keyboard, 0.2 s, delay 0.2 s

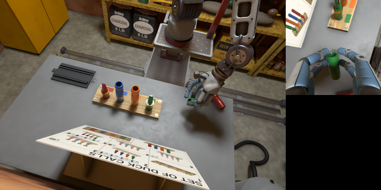R 248 625 372, -40 90 -19, -8 17 98, 22, tips 19 -19 146, 18 19 147, -18 23 148, -18 -23 148. Camera 1583, 5 85 53, 100 -6 0

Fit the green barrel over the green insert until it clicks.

> a42 r30 w2 k1 e2 j16 middle 0 -1 -1 ring 0 1 -1
